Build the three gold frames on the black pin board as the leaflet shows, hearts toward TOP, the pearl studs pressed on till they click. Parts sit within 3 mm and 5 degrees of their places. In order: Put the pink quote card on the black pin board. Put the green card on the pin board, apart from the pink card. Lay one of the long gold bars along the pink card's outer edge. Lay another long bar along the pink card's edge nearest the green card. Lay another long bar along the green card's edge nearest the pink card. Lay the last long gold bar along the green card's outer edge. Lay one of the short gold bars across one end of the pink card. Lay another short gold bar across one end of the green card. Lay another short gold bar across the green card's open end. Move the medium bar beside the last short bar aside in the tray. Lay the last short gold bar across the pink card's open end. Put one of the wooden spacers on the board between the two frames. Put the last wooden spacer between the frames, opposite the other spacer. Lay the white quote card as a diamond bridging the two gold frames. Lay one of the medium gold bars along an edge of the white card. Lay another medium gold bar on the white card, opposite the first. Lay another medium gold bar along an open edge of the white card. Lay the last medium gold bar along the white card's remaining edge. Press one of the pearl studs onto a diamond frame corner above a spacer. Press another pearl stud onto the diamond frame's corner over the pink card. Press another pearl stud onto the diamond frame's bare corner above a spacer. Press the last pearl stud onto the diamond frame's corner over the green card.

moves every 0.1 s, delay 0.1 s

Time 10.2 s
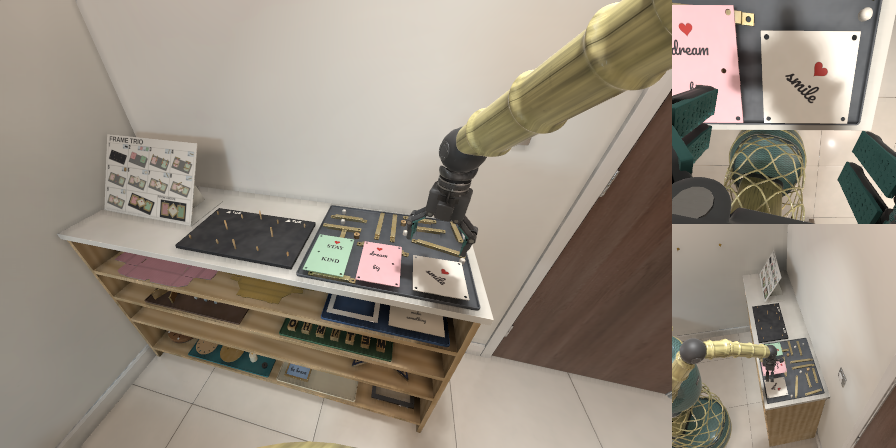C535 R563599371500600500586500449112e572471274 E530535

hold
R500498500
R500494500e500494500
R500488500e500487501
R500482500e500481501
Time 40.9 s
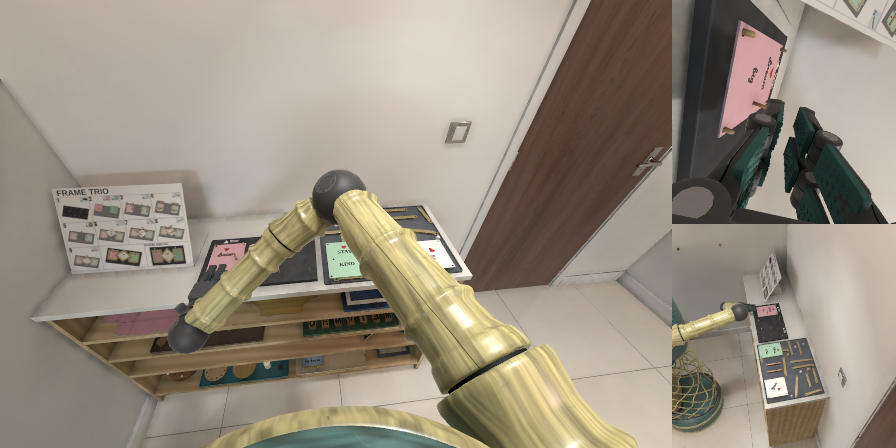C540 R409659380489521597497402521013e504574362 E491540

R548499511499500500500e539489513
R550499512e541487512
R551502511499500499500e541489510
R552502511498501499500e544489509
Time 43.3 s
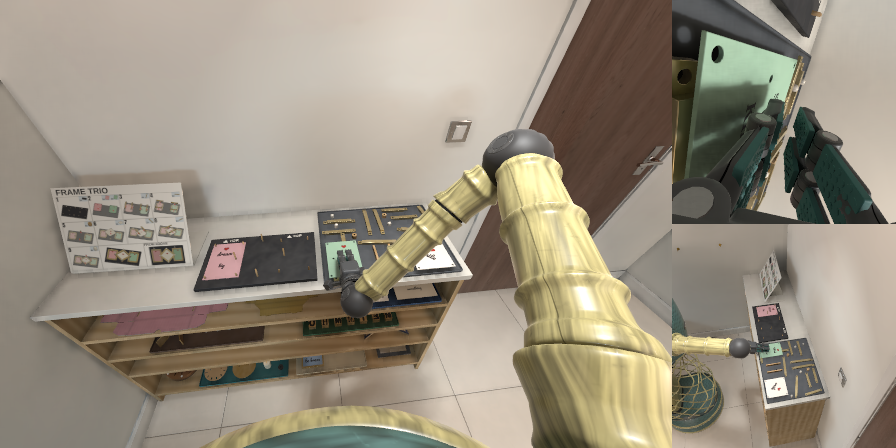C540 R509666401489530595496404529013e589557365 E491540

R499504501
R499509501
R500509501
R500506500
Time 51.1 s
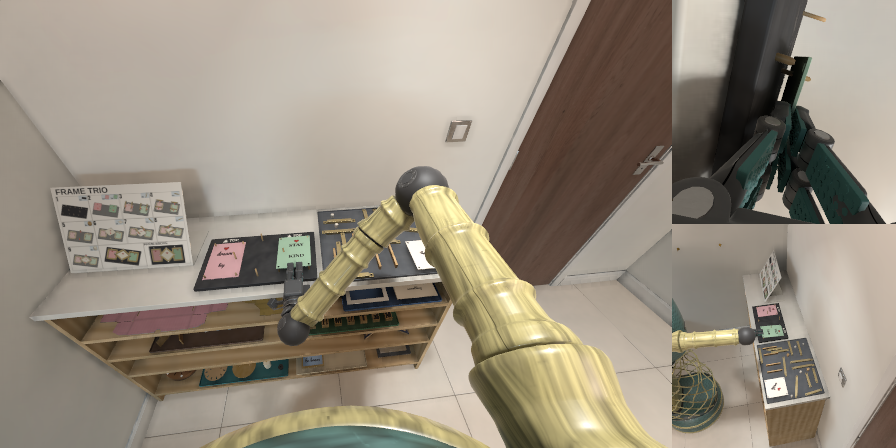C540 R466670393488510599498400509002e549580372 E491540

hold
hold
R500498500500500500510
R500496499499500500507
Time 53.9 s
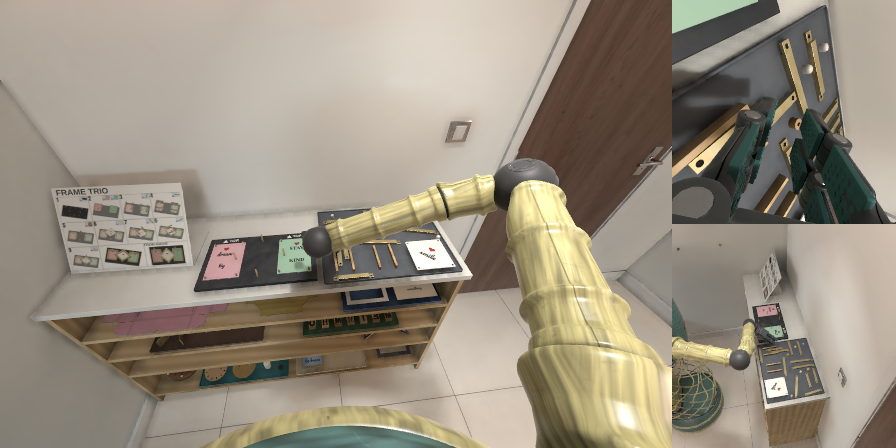C540 R502658417520567572552431550025e598571364 E491540

R526500523489512509500
R526499523489512509500e519504492
R526499523489512509500e518504492
R527500523489512509500e515504493
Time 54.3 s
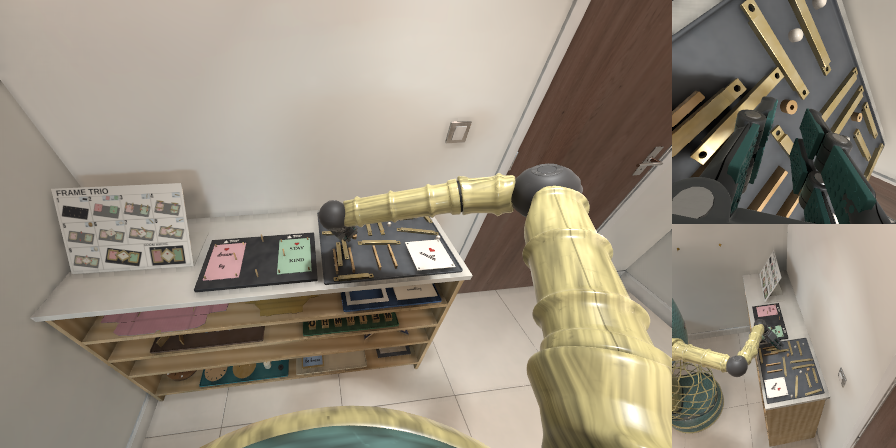C540 R513659426522579557568446549025e608572360 E491540

R527501523489512508500e515507493
R526500523489512509500
R526501523489512509500
R525499523489512509500
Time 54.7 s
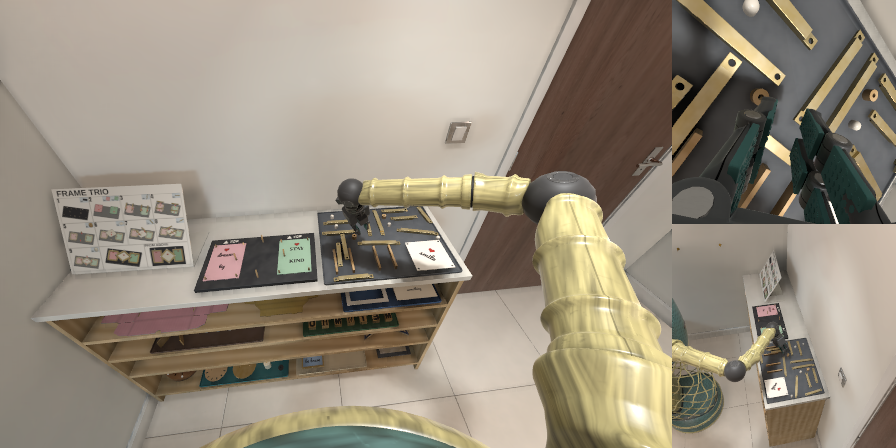C540 R526660437519591536585466541025e614575357 E491540

R525499522489512509500
R526500523489512508500
R527500523489512508500e500510500
R525499523490512509500e499511501
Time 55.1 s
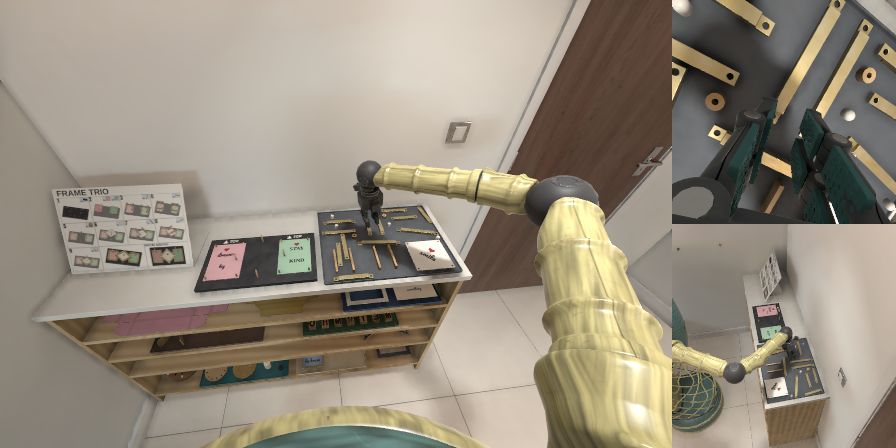C540 R536660446512597519594482530025e615577357 E491540

R524502521491512508500e496511502
R520504518492510506500
R513511512494506504500
R507518506497504503500
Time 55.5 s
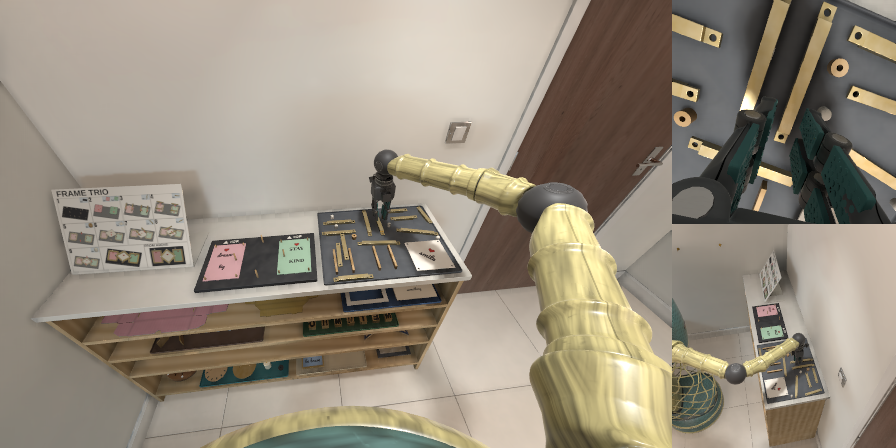C540 R548661456501600502599498514025e614581357 E491540

R503516504
R501514501
R499508499
R499502499
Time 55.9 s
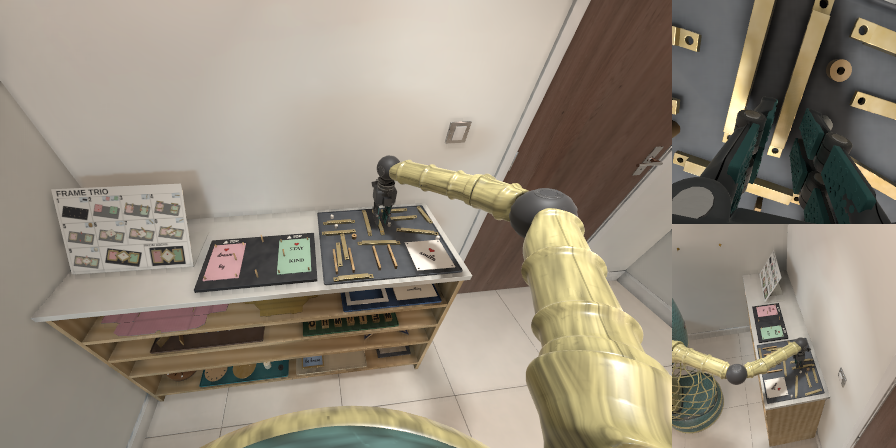C540 R549668457499600500599501512025e612585358 E491540

hold
hold
R501504501
R501509501500500499500e498508501
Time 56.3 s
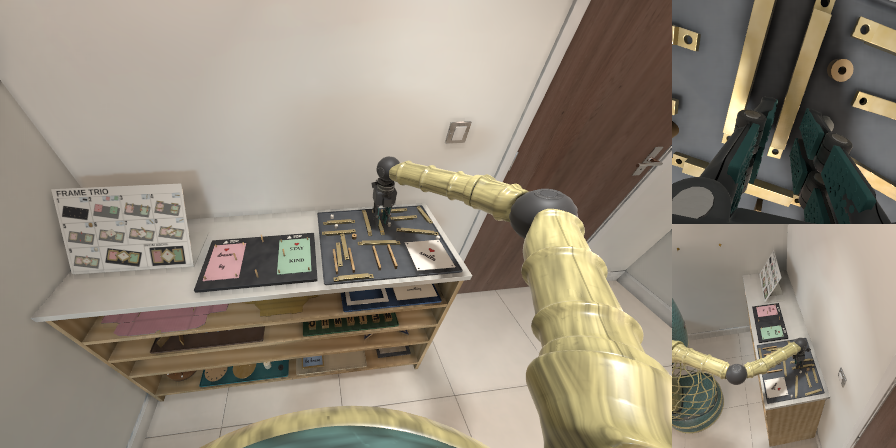C540 R549668457499600501599500512025e612586358 E491540

R501512500
R501513500
R500511501500500500500
R499510499
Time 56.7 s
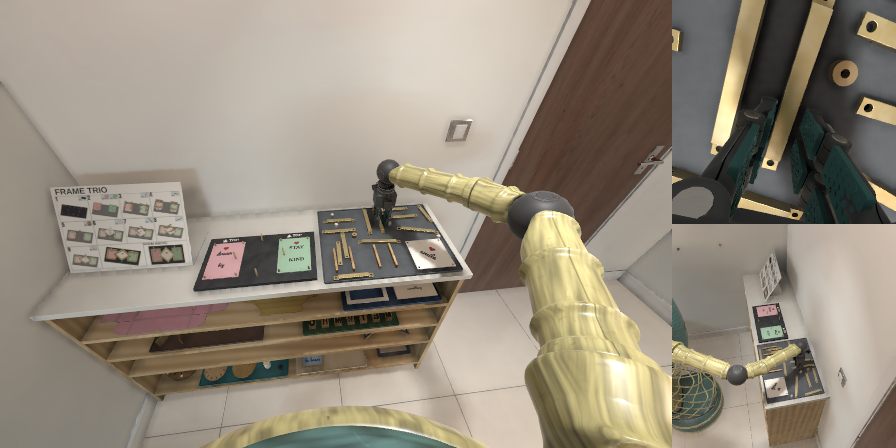C540 R550672458500600501599500512025e611587358 E491540

R499505499
hold
R500499500
R500499500500500500475
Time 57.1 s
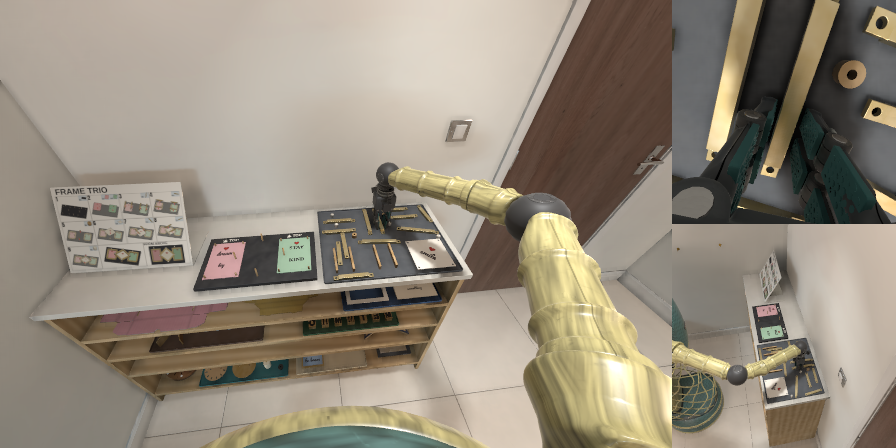C540 R550675458500600500599500512025e611589358 E491540

hold
R499500500
hold
hold
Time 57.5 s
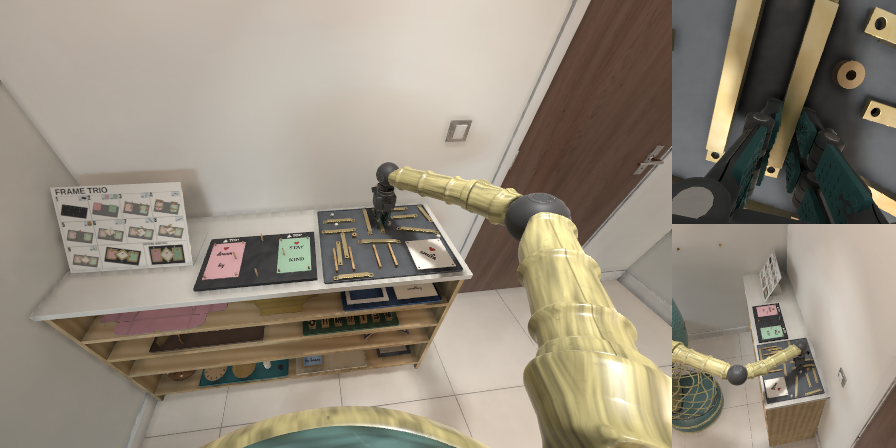C540 R550674458500600500599500512015e611589358 E491540

hold
R499496499
R499490500
R500480500
R500468499
R496462498
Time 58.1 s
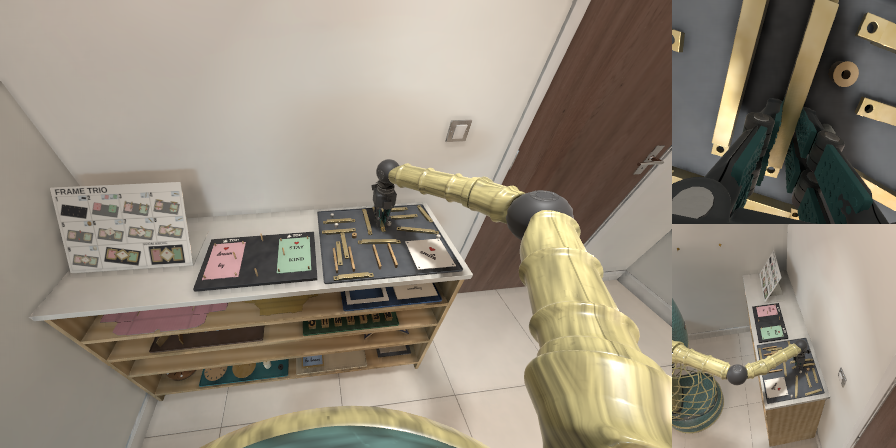C540 R550672458500600500599500512015e611586358 E491540

R489466495
R479476492
R468487488
R459494485e487498506
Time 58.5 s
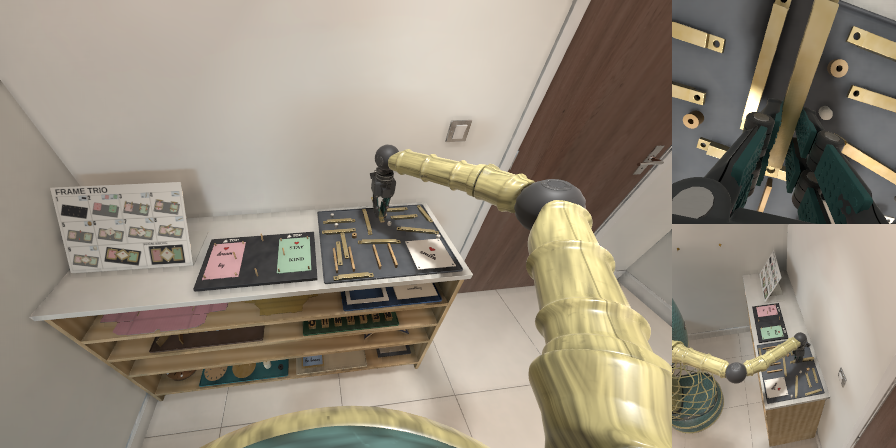C540 R545656456500600501599500512015e612579358 E491540

R453497483e483500508
R450499482e480500509
R450500481e478502510
R449499480e479501508
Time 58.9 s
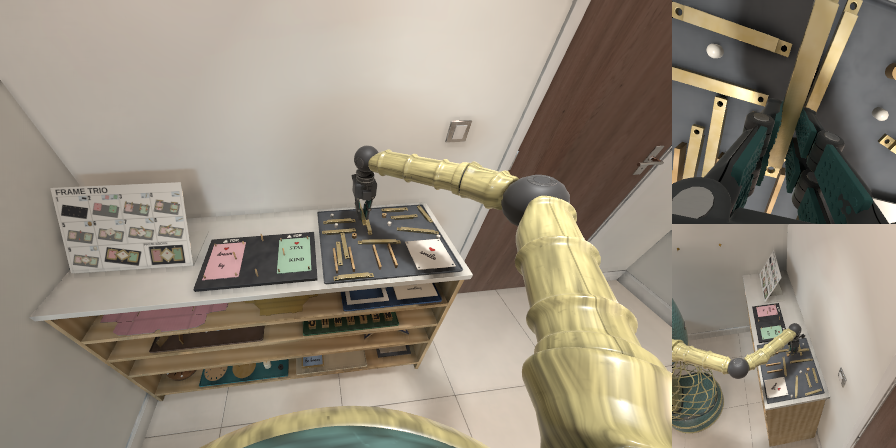C540 R526655449501600501599499511015e605579361 E491540

R449500480
R449499481
R449500481
R450499481
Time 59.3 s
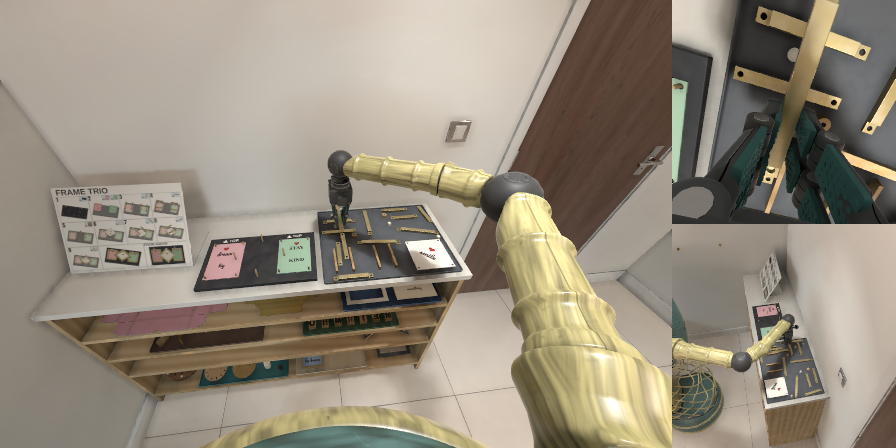C540 R503656441500600500599500512015e594579365 E491540

R450499481e470503508
R450500481
R450500481
R450499482
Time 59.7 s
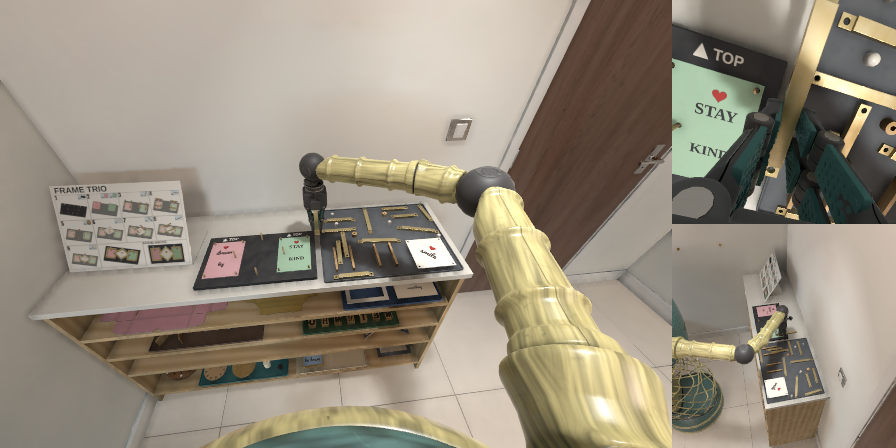C540 R481654433500600500599500512015e581578369 E491540

R450500481
R449500480
R450500481e461504503
R450500481e459505502
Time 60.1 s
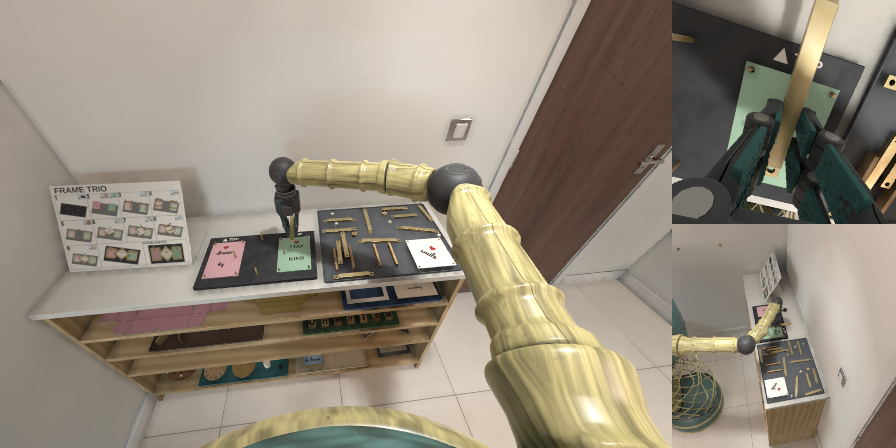C540 R459653425500600500599500512015e564577371 E491540

R450500481e460503500
R450499481e458503499
R450500481
R450500481
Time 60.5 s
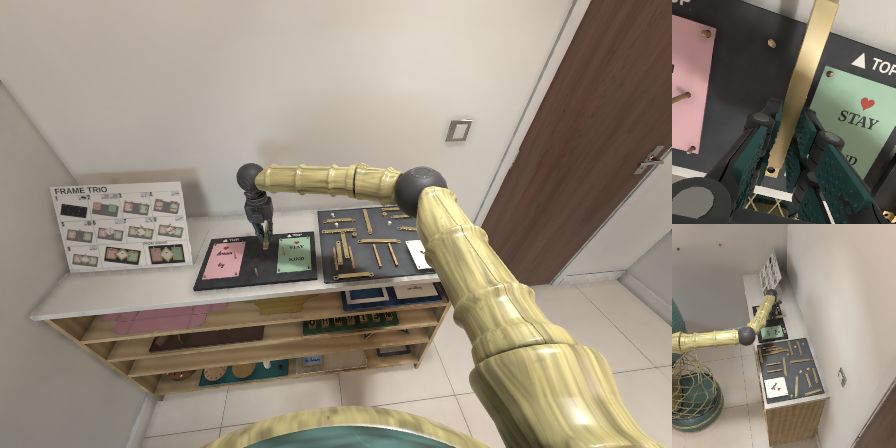C540 R440654418500600500599500511015e546580371 E491540

R450499481
R449499480
R450500481
R451500481
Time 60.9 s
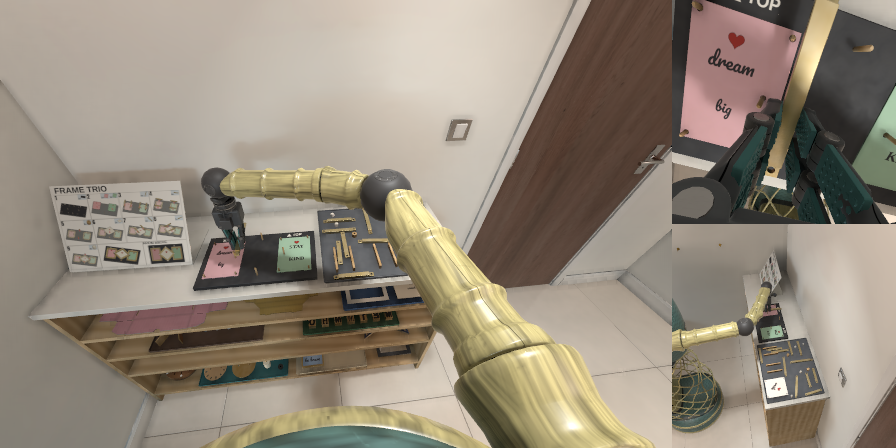C540 R414654408500600500599500512015e526580369 E491540

R453500482
R460502485
R470506488
R481513493
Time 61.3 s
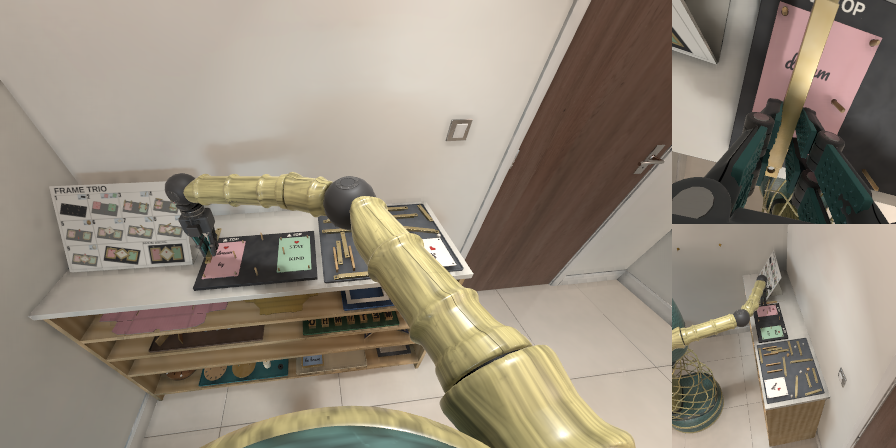C540 R396654402500600500599500512015e506581362 E491540

R490522496
R496523498
R499519500
R500512500
